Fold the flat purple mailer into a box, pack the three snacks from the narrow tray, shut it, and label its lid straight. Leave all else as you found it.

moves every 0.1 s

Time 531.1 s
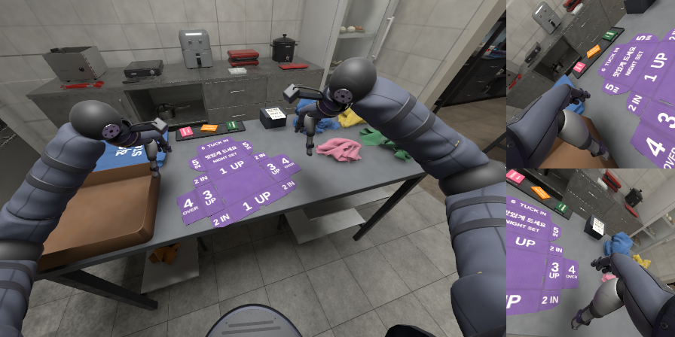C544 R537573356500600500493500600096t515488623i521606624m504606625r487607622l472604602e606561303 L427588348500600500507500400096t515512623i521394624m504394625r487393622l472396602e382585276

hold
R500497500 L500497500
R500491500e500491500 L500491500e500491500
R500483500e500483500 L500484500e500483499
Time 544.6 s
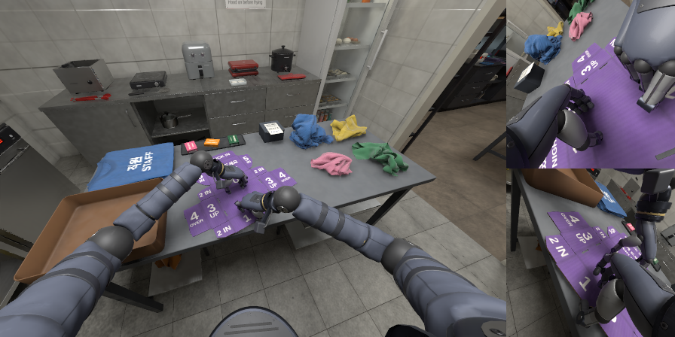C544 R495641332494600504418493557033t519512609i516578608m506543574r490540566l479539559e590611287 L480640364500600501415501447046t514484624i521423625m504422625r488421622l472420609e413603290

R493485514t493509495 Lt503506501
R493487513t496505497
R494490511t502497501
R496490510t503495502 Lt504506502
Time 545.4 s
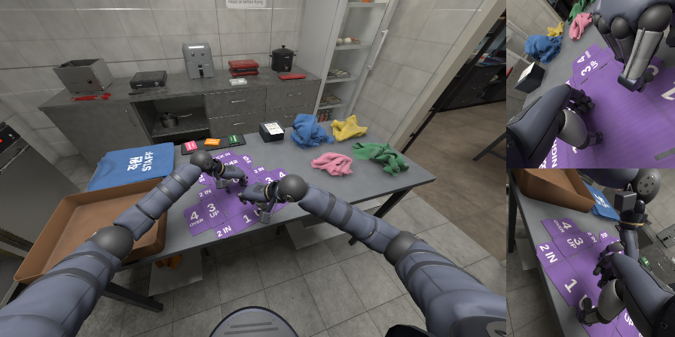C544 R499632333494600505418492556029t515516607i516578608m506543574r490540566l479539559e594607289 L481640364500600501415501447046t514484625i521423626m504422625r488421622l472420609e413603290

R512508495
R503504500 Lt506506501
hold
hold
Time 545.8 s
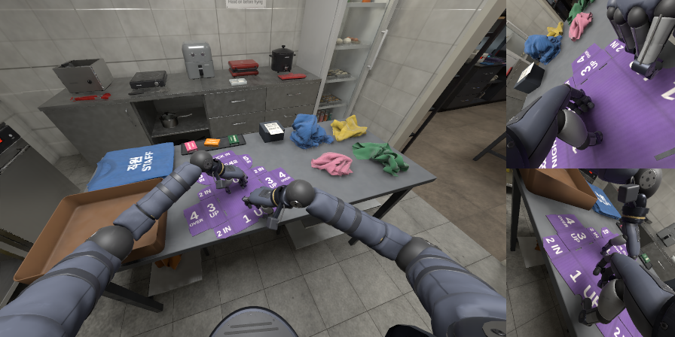C544 R503634331494600505418492556029t516516607i516578608m506543574r490540566l479539559e597607286 L481640364500600501415500447046t514484625i521423625m504422625r488421622l472420609e414603290

Lt507506501
hold
R500502503 Li500496500
R500503503
Lt508506500
R499502502
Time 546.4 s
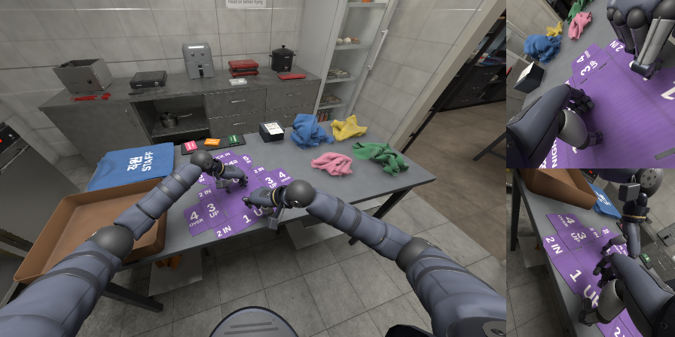C544 R503634331494600505418492556029t516516607i516578608m506543574r490540566l479539559e597607286 L481640364499600501415500448047t514484624i521422625m504422625r488421622l472420609e413603290

hold
hold
R493510500 Lt509506501
R487519498
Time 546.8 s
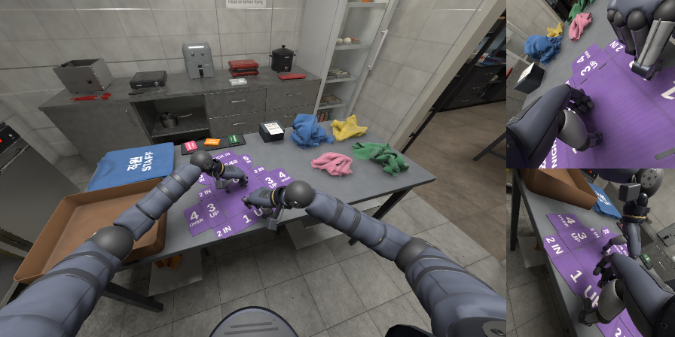C544 R501635330494600505418492556029t516516607i516578608m506543574r490540566l479539559e596608286 L481640364500600501415501448047t514484624i521422625m504422625r488421622l472420609e413603290

R487522498 Li500496501
R490520500
R494518501 Lt510506502
R498515502 Lm500500501
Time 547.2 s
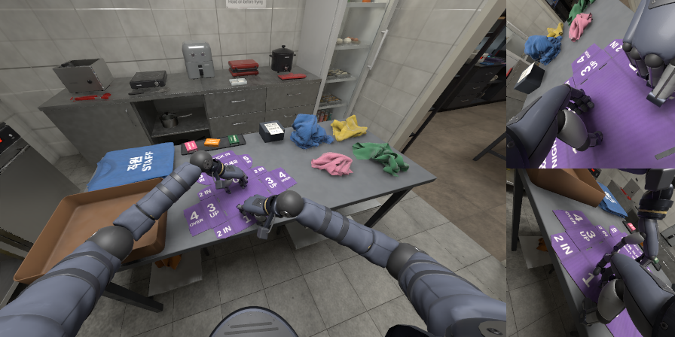C544 R497644329494600504418493556029t516516607i516578608m506543574r490540566l479539559e593612284 L481640364500600502415501448047t514484624i521422625m504422625r488421622l472420609e413603290

R498509505 Li499496501
R497505509 Lt510506501
R495505512 Li499497501
R495505512 Lm500500499
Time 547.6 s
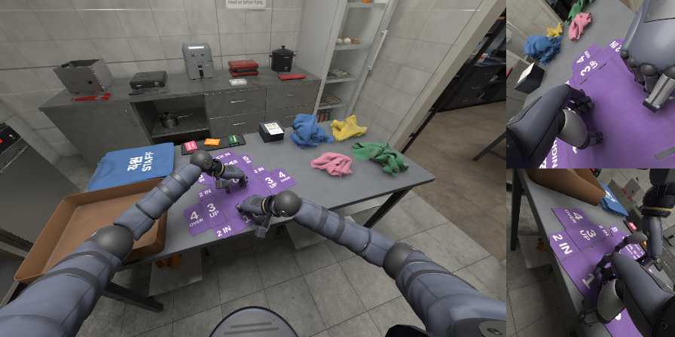C544 R496645331494600504418493556031t517515607i516578608m506543574r490540566l479539559e591613285 L481640364500600502415501448046t514484625i521422626m504422626r488421622l472420609e413603290

R495505511
R496504509 Lt512506501
R496501508t497505499 Lt512506500
R496498508t496506499
